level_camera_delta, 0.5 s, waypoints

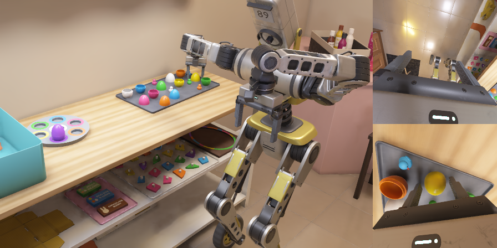R 91 860 2216, 0 100 0, 99 0 -15, 68. L 221 554 1043, 0 100 0, -72 0 69, 110. Base. Camera 882, 2 46 89, 100 -5 0

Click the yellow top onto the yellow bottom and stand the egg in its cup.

R500499500501500500483
